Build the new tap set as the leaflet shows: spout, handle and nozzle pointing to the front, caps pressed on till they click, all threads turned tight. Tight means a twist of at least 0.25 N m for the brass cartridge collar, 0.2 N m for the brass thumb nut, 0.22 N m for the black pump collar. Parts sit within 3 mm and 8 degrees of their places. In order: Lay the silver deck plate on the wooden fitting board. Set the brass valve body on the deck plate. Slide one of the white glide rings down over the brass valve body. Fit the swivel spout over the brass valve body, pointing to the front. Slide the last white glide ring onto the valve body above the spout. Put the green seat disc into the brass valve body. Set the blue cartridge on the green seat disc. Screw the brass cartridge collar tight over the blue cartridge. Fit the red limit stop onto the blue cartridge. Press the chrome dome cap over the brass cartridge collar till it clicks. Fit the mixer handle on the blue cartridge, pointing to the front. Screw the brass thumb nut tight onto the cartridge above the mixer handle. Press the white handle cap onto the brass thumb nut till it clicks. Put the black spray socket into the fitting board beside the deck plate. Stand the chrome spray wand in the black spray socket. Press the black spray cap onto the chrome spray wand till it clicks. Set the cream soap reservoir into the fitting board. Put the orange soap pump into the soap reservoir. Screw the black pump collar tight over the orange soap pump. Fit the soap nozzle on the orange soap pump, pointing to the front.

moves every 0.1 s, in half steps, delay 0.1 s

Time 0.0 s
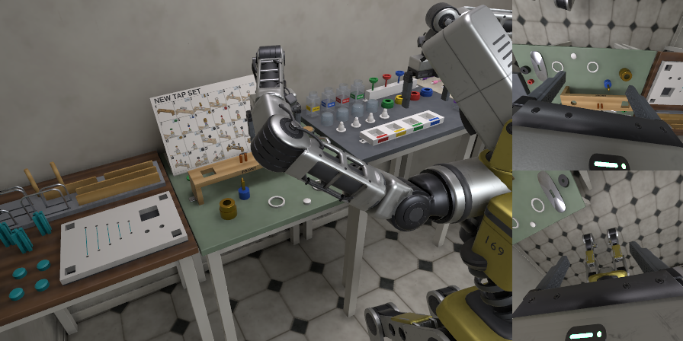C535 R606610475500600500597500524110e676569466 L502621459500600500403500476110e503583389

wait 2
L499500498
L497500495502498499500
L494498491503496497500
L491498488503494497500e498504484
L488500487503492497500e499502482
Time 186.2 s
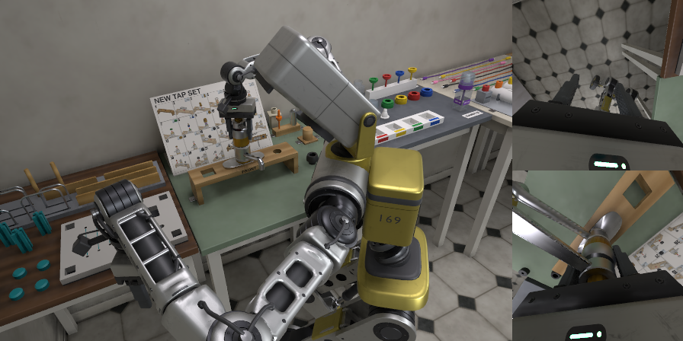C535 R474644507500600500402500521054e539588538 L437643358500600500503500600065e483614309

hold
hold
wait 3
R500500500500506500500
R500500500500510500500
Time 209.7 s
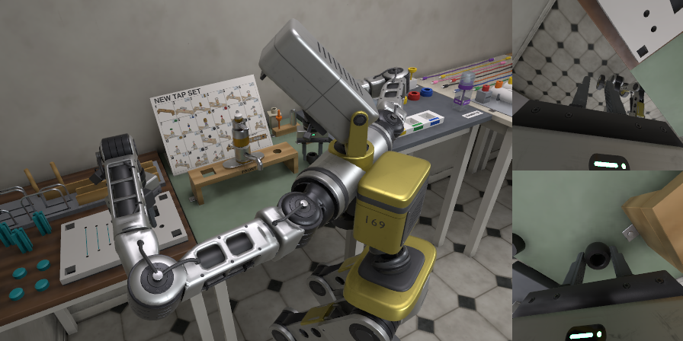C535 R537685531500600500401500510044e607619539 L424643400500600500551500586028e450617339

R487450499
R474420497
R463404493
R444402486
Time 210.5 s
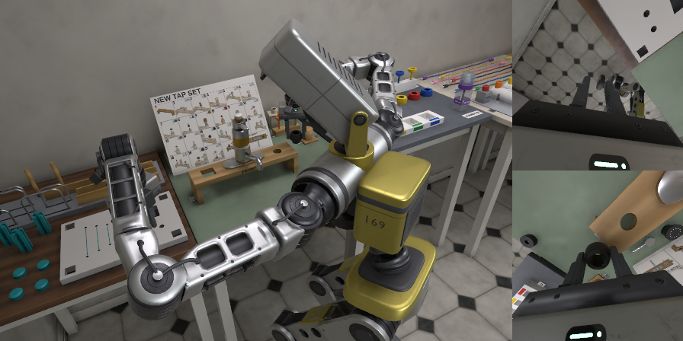C535 R519658526500600500401500510044e589604541 L424643400500600500551500586028e450617339

R433510473
R465514487
R489512497
hold
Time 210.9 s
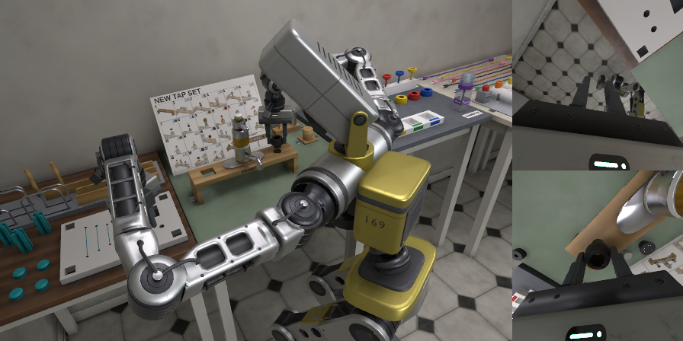C535 R504659520500600500401500510044e573600541 L424643400500600500551500586028e450617339

R500502500
hold
hold
R501510502
R501518502
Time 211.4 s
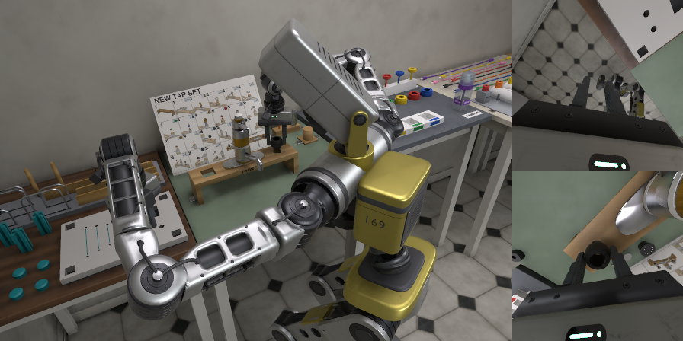C535 R504660520500600500401500510044e573600541 L424643400500600500551500586028e450617339

R502518499
R502516499
R500518500
R500520500
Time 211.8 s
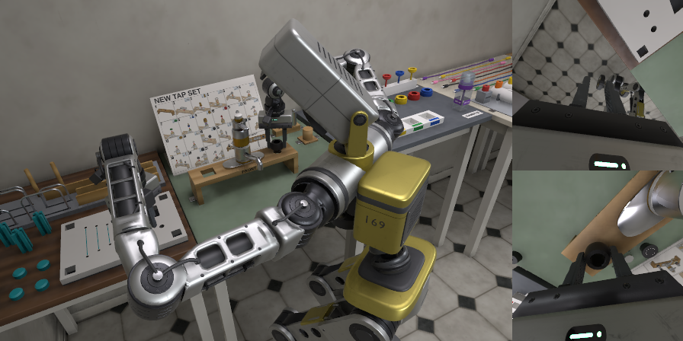C535 R504664520500600500401500510044e573602541 L424643400500600500551500586028e450617339

R500518500
R500514500
R500508500
hold
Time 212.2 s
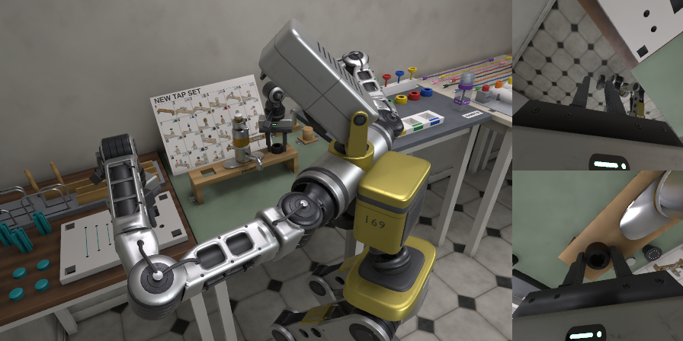C535 R504667520500600500401500510044e572603542 L424643400500600500551500586028e450617339

hold
R500500500
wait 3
R500500500500500500512
hold
hold
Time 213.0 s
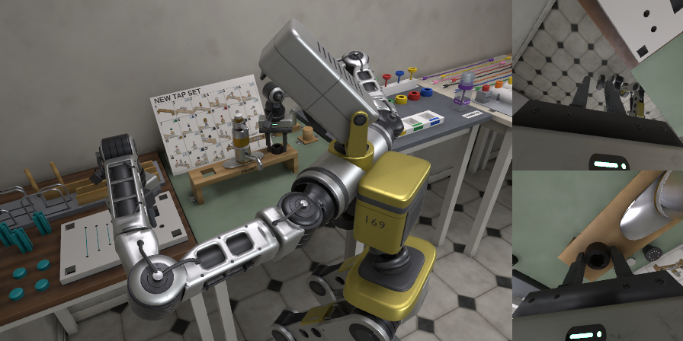C535 R504667520500600500401500510056e572603542 L424643400500600500551500586028e450617339

hold
R500492500
R500472500
R502458514500500500497
R510462545500504500500
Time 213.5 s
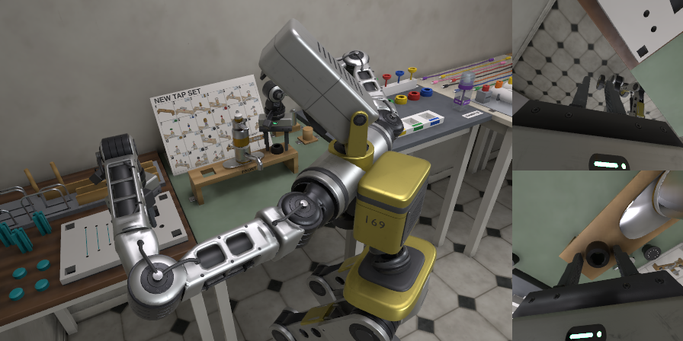C535 R504665520500600500401500510056e573602542 L424643400500600500551500586028e450617339

R521474577500508500500
R528482602500510500500
R531486614500510500495
R534488617500510500500
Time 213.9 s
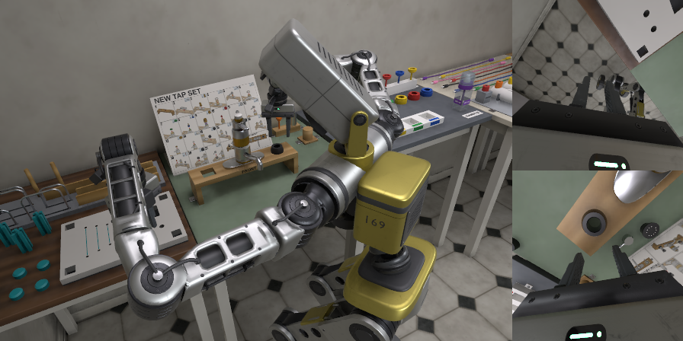C535 R508658535500600500401500515053e580603542 L424643400500600500551500586028e450617339

R536492619502510499497e525506500
R536496619502512499500
R536498617502512499500
R532504618500512500500
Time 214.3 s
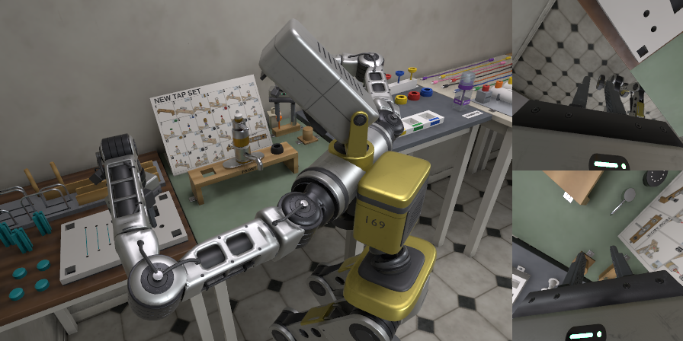C535 R515656560500600500403500523045e585606542 L424643400500600500551500586028e450617339

R526508619502512499500
R524510618502510499500
R521510610502510499497
R516510589502508499497
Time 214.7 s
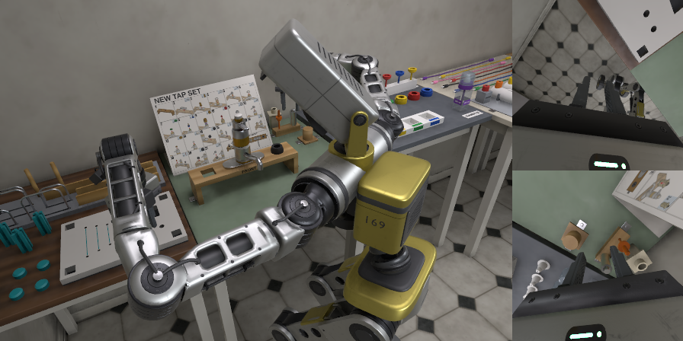C535 R522658586500600499405500531045e580608543 L424643400500600500551500586028e450617339

R508510562502506499500
R502510531
R499510511
hold
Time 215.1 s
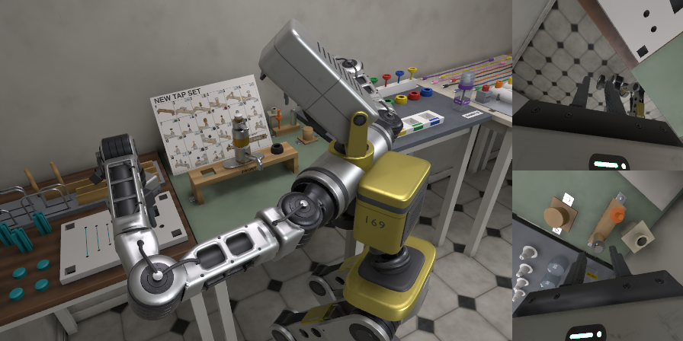C535 R525660599500600499406500535042e569611544 L424643400500600500551500586028e450617339

hold
hold
hold
R500522500
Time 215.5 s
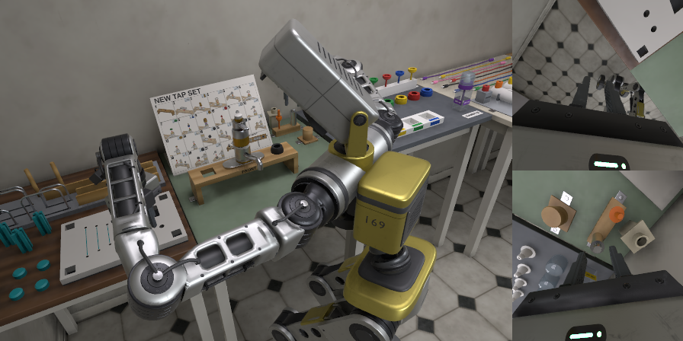C535 R524660600500600500406500535042e569611544 L424643400500600500551500586028e450617339

R499544498
R500556500
R500554500501500502500
R502542499
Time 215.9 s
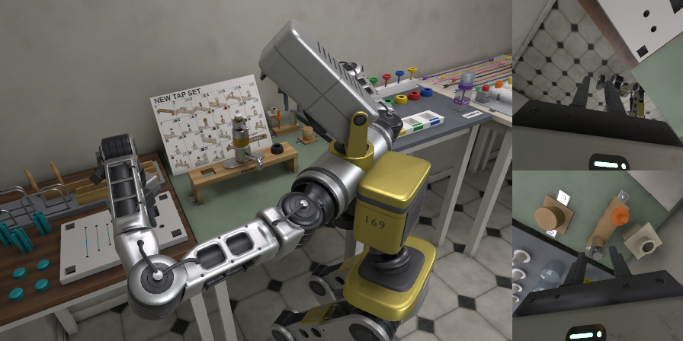C535 R524668600500600500406500535042e570614544 L424643400500600500551500586028e450617339

R500528500
R498512501
hold
hold
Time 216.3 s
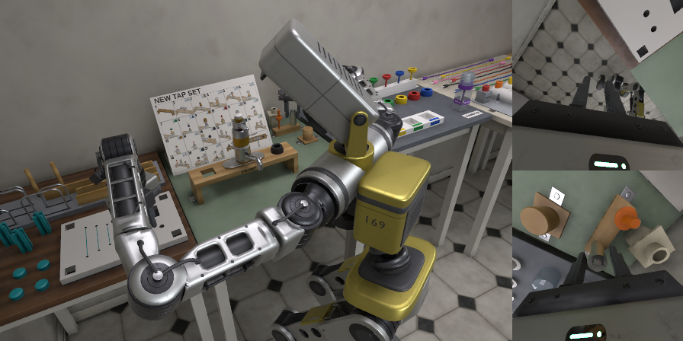C535 R524675600499600500406499535042e571616545 L424643400500600500551500586028e450617339

R500500500500500500481
hold
hold
hold
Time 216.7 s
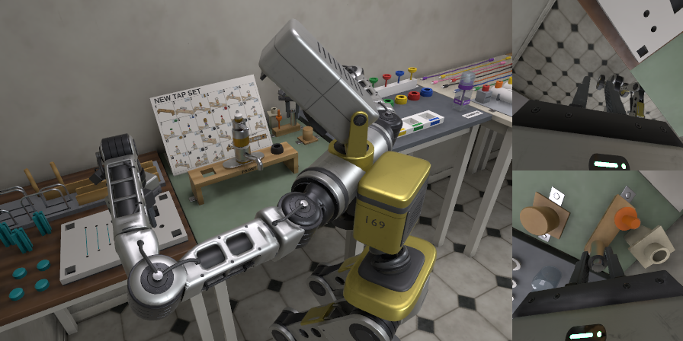C535 R524675600499600500406499535029e571616545 L424643400500600500551500586028e450617339

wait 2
R502484499
R502468499
R499458498
R497456497
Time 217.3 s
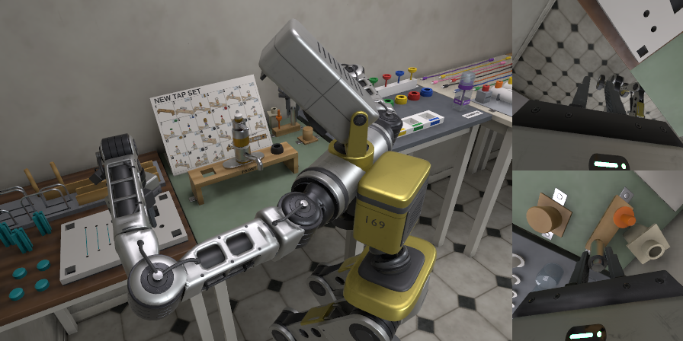C535 R525670600499600500406499535029e572615545 L424643400500600500551500586028e450617339

R493458481500498500500e509472495
R489460459500496500500
R483462430499494498500
R477462409499490498500
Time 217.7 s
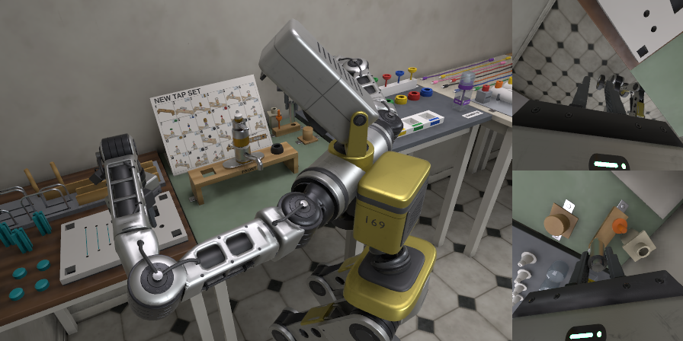C535 R523662594499600501406499533029e574610544 L424643400500600500551500586028e450617339

R472460398500490500500
R472458396498490501500
R473460393498490501500
R473462393498490501500
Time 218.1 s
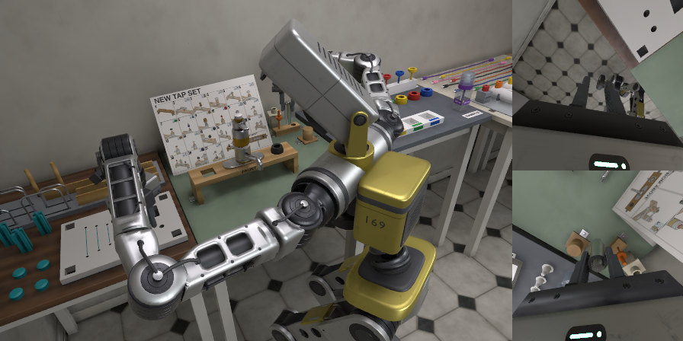C535 R517653572500600501403500526029e582606543 L424643400500600500551500586028e450617339

R473466391498490501500
R471470392498488501500e492472492
R470476390499488498500e483472492
R472480389499490498500e475474492
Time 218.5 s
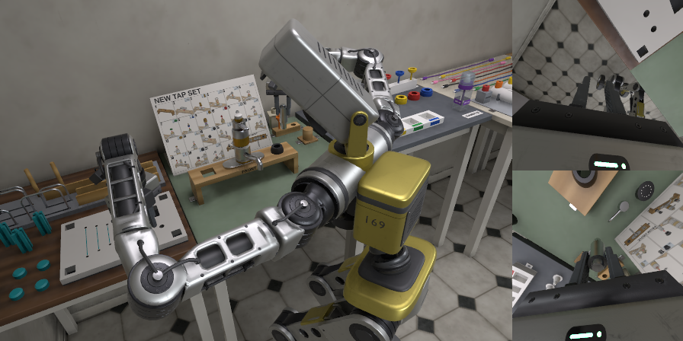C535 R511646549499600501402499518029e583602541 L424643400500600500551500586028e450617339

R473484391498490501500
R472486396498490501500
R477492415
R483496438498496501500
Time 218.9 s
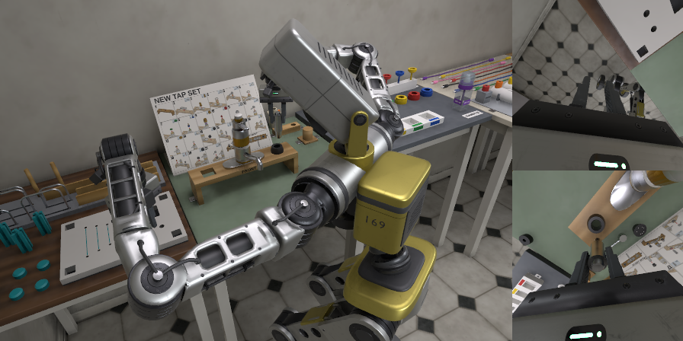C535 R506643526500600501401500511029e577596540 L424643400500600500551500586028e450617339

R491502467
R497508488
hold
hold
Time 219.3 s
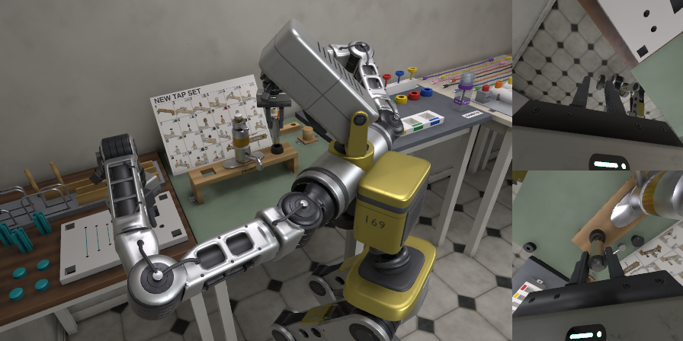C535 R504644520500600500401500510029e574595539 L424643400500600500551500586028e450617339

hold
R501508502
R501518502
R501520502
R498518501
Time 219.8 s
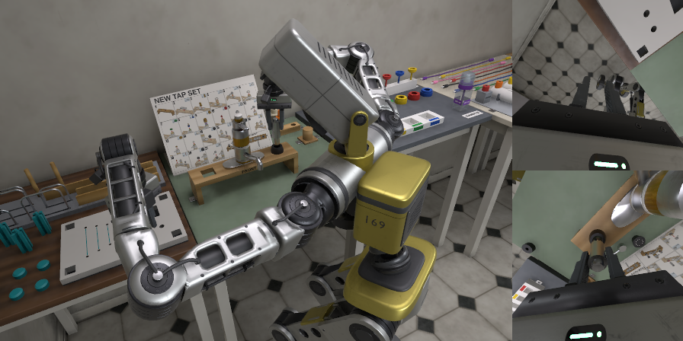C535 R504646520500600500401500510029e574596539 L424643400500600500551500586028e450617339

R500528500
R500538500
R500534500
R500522500
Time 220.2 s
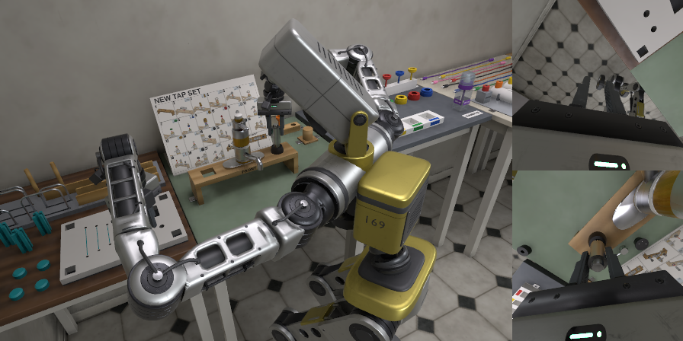C535 R504652520500600500401500510029e574598540 L424643400500600500551500586028e450617339

R500510500
hold
hold
R500502500502500499511
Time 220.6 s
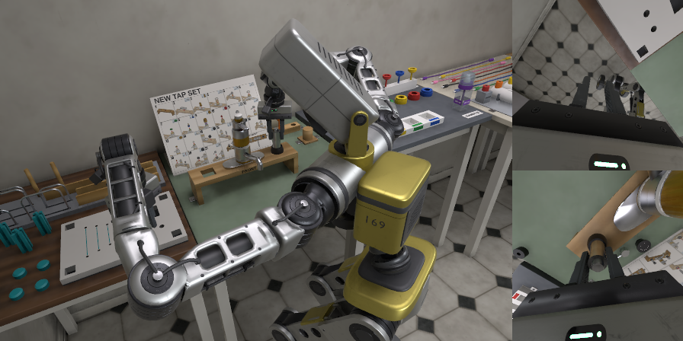C535 R504655520499600500401499510029e573599541 L424643400500600500551500586028e450617339

hold
hold
hold
R500488500e503488495
